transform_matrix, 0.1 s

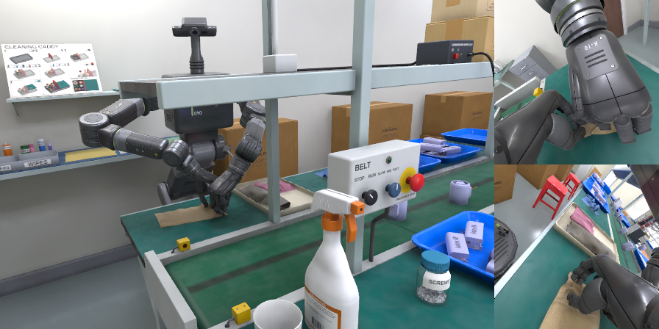R 455 -172 16, 9 -1 -100, 15 99 1, 21, tips 15 28 124, 24 67 126, 6 61 125, -10 40 66, -21 39 59. L 540 -183 21, -10 -1 -99, -9 100 0, 0, tips 16 -31 124, 23 -45 124, 7 -45 124, -10 -43 56, -22 -42 51. Base. Camera 1482 -620 461, -83 49 -27, 51 86 -5
right matrix: -0.984 0.154 0.088 0.455 0.154 0.988 -0.006 -0.172 -0.088 0.007 -0.996 0.016; gripper: 0.021; thumb: 0.015 0.028 0.124; index: 0.024 0.067 0.126; middle: 0.006 0.061 0.125; ring: -0.010 0.040 0.066; little: -0.021 0.039 0.059
left matrix: -0.990 -0.093 -0.101 0.540 -0.092 0.996 -0.009 -0.183 0.102 0.000 -0.995 0.021; gripper: 0.000; thumb: 0.016 -0.031 0.124; index: 0.023 -0.045 0.124; middle: 0.007 -0.045 0.124; ring: -0.010 -0.043 0.056; little: -0.022 -0.042 0.051
base: 0.000 0.000 0.000

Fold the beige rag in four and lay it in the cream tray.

right matrix: -0.985 0.152 0.085 0.454 0.152 0.988 -0.014 -0.178 -0.086 -0.001 -0.996 0.012; gripper: 0.012; thumb: 0.015 0.032 0.124; index: 0.024 0.062 0.125; middle: 0.006 0.056 0.125; little: -0.021 0.040 0.059
left matrix: -0.991 -0.093 -0.101 0.540 -0.092 0.996 -0.009 -0.184 0.102 0.001 -0.995 0.021; thumb: 0.017 -0.047 0.119; index: 0.021 -0.039 0.122; middle: 0.005 -0.038 0.121; little: -0.021 -0.042 0.051
